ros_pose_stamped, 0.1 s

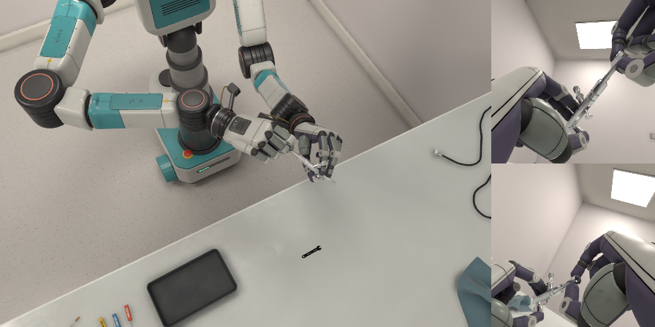R 666 5 1132, 64 53 -55, 55 18 82, 0, tips 17 37 104, 20 58 103, 7 33 70, -8 28 64, -17 31 57. L 711 51 1080, 89 -45 -12, -34 -46 -82, 21, tips 14 -29 122, 23 -65 122, 6 -66 123, -8 -29 64, -17 -31 56. Camera 1019 -266 1928, -42 20 -89, 45 89 -1
right_pose: {position: {x: 0.6662, y: 0.0053, z: 1.1316}, orientation: {x: 0.457, y: 0.753, z: 0.447, w: 0.155}}
right_gripper: {position: 0.0000}
right_thumb: {thumb_x: 0.0174, thumb_y: 0.0370, thumb_z: 0.1039}
right_index: {index_x: 0.0202, index_y: 0.0576, index_z: 0.1034}
right_middle: {middle_x: 0.0066, middle_y: 0.0328, middle_z: 0.0701}
right_ring: {ring_x: -0.0077, ring_y: 0.0281, ring_z: 0.0644}
right_little: {little_x: -0.0171, little_y: 0.0309, little_z: 0.0567}
left_pose: {position: {x: 0.7108, y: 0.0509, z: 1.0803}, orientation: {x: -0.565, y: 0.491, z: -0.643, w: 0.164}}
left_gripper: {position: 0.0213}
left_thumb: {thumb_x: 0.0144, thumb_y: -0.0293, thumb_z: 0.1218}
left_index: {index_x: 0.0227, index_y: -0.0654, index_z: 0.1223}
left_middle: {middle_x: 0.0059, middle_y: -0.0658, middle_z: 0.1228}
left_ring: {ring_x: -0.0076, ring_y: -0.0287, ring_z: 0.0639}
left_little: {little_x: -0.0169, little_y: -0.0308, little_z: 0.0564}

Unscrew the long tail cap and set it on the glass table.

right_pose: {position: {x: 0.6658, y: 0.0055, z: 1.1330}, orientation: {x: 0.327, y: 0.818, z: 0.417, w: 0.226}}
right_thumb: {thumb_x: 0.0185, thumb_y: 0.0454, thumb_z: 0.0991}
right_index: {index_x: 0.0211, index_y: 0.0487, index_z: 0.0979}
right_middle: {middle_x: 0.0066, middle_y: 0.0329, middle_z: 0.0700}
right_ring: {ring_x: -0.0079, ring_y: 0.0281, ring_z: 0.0632}
right_little: {little_x: -0.0167, little_y: 0.0310, little_z: 0.0574}
left_pose: {position: {x: 0.7105, y: 0.0508, z: 1.0810}, orientation: {x: -0.564, y: 0.492, z: -0.642, w: 0.164}}
left_gripper: {position: 0.0066}
left_thumb: {thumb_x: 0.0166, thumb_y: -0.0522, thumb_z: 0.1128}
left_index: {index_x: 0.0224, index_y: -0.0558, index_z: 0.1199}
left_middle: {middle_x: 0.0055, middle_y: -0.0529, middle_z: 0.1179}
left_ring: {ring_x: -0.0077, ring_y: -0.0286, ring_z: 0.0629}
left_little: {little_x: -0.0161, little_y: -0.0308, little_z: 0.0570}
